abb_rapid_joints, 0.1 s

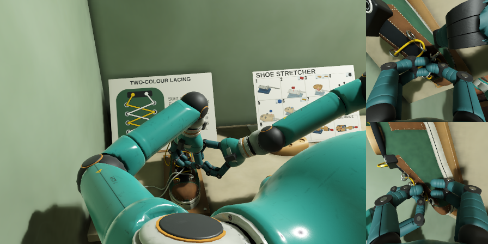R joints 79 66 -90 118 3 -30 -90, 534 -87 96, 67 55 -49, -41 -27 -87, 13, tips 0 -16 129, 12 14 131, -12 14 131. L joints 84 22 -58 83 55 -93 93, 541 -33 103, 32 -2 -95, -88 -39 -29, 0, tips 0 6 129, 12 -5 131, -12 -3 131. Torso joints 471. Base. Camera -125 320 613, 79 -42 -44, -49 -87 -5
T_ROB_R: MoveAbsJ [79.1,66.2,-90.2,118.2,2.6,-30.1,-90.0], vmax, fine, tool0;
T_ROB_R: g_MoveTo 12.7;
T_ROB_R: Set_thumb [0.0,-15.5,129.5];
T_ROB_R: Set_index [11.5,14.5,130.8];
T_ROB_R: Set_middle [-11.5,14.1,130.8];
T_ROB_L: MoveAbsJ [83.8,21.9,-58.1,82.8,55.1,-93.4,93.2], vmax, fine, tool0;
T_ROB_L: g_MoveTo 0.0;
T_ROB_L: Set_thumb [0.0,6.3,129.4];
T_ROB_L: Set_index [11.5,-4.7,130.5];
T_ROB_L: Set_middle [-11.5,-2.5,130.6];
Set_torso [471.4];
Set_base [0.0,0.0,0.0];

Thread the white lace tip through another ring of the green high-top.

T_ROB_R: MoveAbsJ [80.5,65.2,-90.5,117.0,3.9,-30.0,-90.4], vmax, fine, tool0;
T_ROB_R: g_MoveTo 13.0;
T_ROB_R: Set_thumb [0.0,-15.2,130.2];
T_ROB_R: Set_index [11.5,13.8,130.2];
T_ROB_R: Set_middle [-11.5,13.9,130.3];
T_ROB_L: MoveAbsJ [83.9,21.6,-58.2,82.6,54.9,-93.4,93.4], vmax, fine, tool0;
T_ROB_L: Set_thumb [0.0,2.7,127.5];
T_ROB_L: Set_index [11.5,-2.3,128.8];
T_ROB_L: Set_middle [-11.5,1.5,128.6];
Set_base [0.1,-0.1,0.0];
